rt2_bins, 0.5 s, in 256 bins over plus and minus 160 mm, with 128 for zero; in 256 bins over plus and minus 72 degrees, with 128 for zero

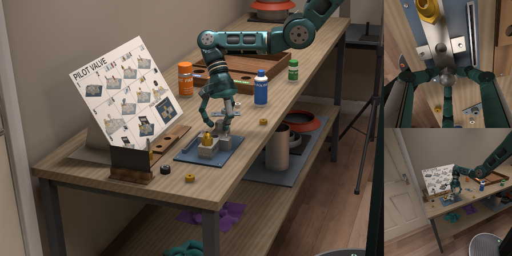R 474 -165 915, 0 0 -100, 5 -100 0, 41, tips 0 -29 152, 25 14 152, -25 14 152. Base. Camera 1138 1363 1636, -32 -86 -40, -93 36 -3

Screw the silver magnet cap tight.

0 128 129 129 128 128 134 222 128 135 128 125 126 128 129 127 128 128 128 128
